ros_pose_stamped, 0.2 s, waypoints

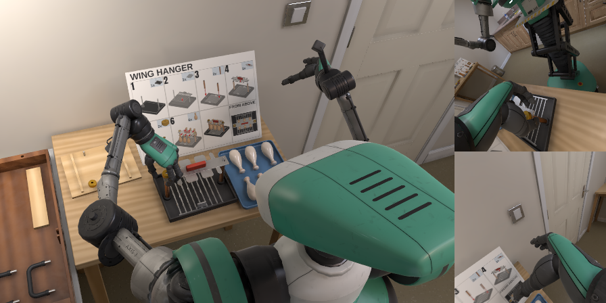R 595 -272 340, 66 40 -64, 51 -86 0, 96, tips 15 -12 123, 21 106 124, 4 106 125, -13 107 122, -28 104 102. L 499 157 136, 1 -1 -100, 70 71 0, 30, tips 15 -25 124, 24 -69 125, 6 -71 125, -10 -41 64, -21 -40 58. Base. Camera -262 342 1166, 59 -29 -76, -36 -93 8
right_pose: {position: {x: 0.5954, y: -0.2721, z: 0.3399}, orientation: {x: -0.873, y: -0.241, z: -0.408, w: 0.115}}
right_gripper: {position: 0.0960}
right_thumb: {thumb_x: 0.0150, thumb_y: -0.0120, thumb_z: 0.1231}
right_index: {index_x: 0.0211, index_y: 0.1057, index_z: 0.1242}
right_middle: {middle_x: 0.0040, middle_y: 0.1063, middle_z: 0.1253}
right_ring: {ring_x: -0.0125, ring_y: 0.1067, ring_z: 0.1216}
right_little: {little_x: -0.0281, little_y: 0.1044, little_z: 0.1022}
left_pose: {position: {x: 0.4986, y: 0.1571, z: 0.1357}, orientation: {x: 0.379, y: 0.925, z: -0.001, w: 0.004}}
left_gripper: {position: 0.0303}
left_thumb: {thumb_x: 0.0151, thumb_y: -0.0248, thumb_z: 0.1239}
left_index: {index_x: 0.0236, index_y: -0.0689, index_z: 0.1250}
left_middle: {middle_x: 0.0063, middle_y: -0.0714, middle_z: 0.1249}
left_ring: {ring_x: -0.0097, ring_y: -0.0407, ring_z: 0.0643}
left_little: {little_x: -0.0213, little_y: -0.0397, little_z: 0.0579}
base: {forward: 0.0000, left: 0.0000, turn_left: 0.000}

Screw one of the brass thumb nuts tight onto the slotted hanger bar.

right_pose: {position: {x: 0.5952, y: -0.2721, z: 0.3399}, orientation: {x: -0.873, y: -0.241, z: -0.408, w: 0.114}}
right_index: {index_x: 0.0211, index_y: 0.1056, index_z: 0.1242}
right_ring: {ring_x: -0.0126, ring_y: 0.1067, ring_z: 0.1216}
left_pose: {position: {x: 0.5017, y: 0.1530, z: 0.1488}, orientation: {x: 0.320, y: 0.947, z: -0.002, w: 0.004}}
left_gripper: {position: 0.0311}
left_thumb: {thumb_x: 0.0153, thumb_y: -0.0247, thumb_z: 0.1239}
left_index: {index_x: 0.0235, index_y: -0.0686, index_z: 0.1252}
left_middle: {middle_x: 0.0063, middle_y: -0.0707, middle_z: 0.1249}
left_ring: {ring_x: -0.0097, ring_y: -0.0407, ring_z: 0.0650}
left_little: {little_x: -0.0212, little_y: -0.0398, little_z: 0.0590}
base: {forward: -0.0001, left: 0.0000, turn_left: 0.000}
